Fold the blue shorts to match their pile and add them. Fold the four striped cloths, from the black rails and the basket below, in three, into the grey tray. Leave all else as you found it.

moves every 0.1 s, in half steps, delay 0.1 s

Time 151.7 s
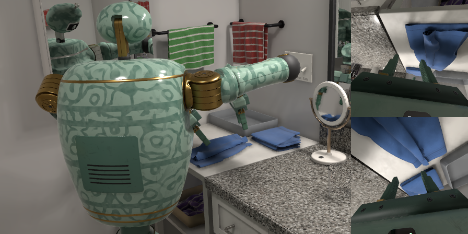C516 R557637671521597510492491599060e583569605 L516640640555583511481500598055e426634632

R489502506504530510504 L494500510500512500504
R489500506504530510500 L493500512498512499500
R489502506504530512500 L494500515500512500500
R487502510504530512500 L493502517500512500500
R487502510502530512505 L491502516500512500503
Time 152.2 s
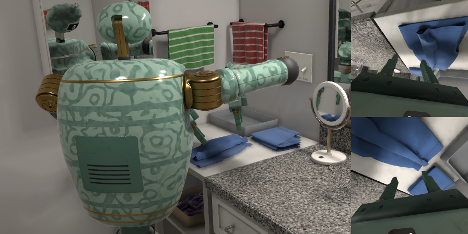C516 R554638673513599508522489597064e583572607 L515640643556582504493500600059e423633636

R487500510502530510500 L490502518500514500500
R486500512504530510500 L492502518501514498500
R486502512504530512500 L492502518501512498500
R488502514504528512504 L492502520500512500503
R488504514504528510500 L492502520500512500500
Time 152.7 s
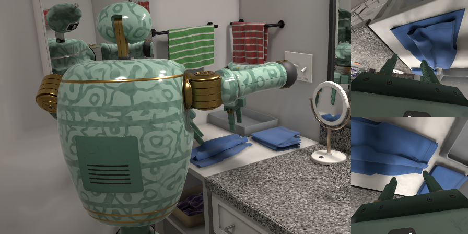C516 R550639676505600508550491586069e582574608 L513641649557582497505500600062e420632639

R488502514504530510500 L492502520500512500500
R488502514502530512500 L491502522500512500500
R487502516504530512505 L491502522500514500503
R486504518504530510500 L491504522500514500500
R487504516504528510500 L491504522501512498500
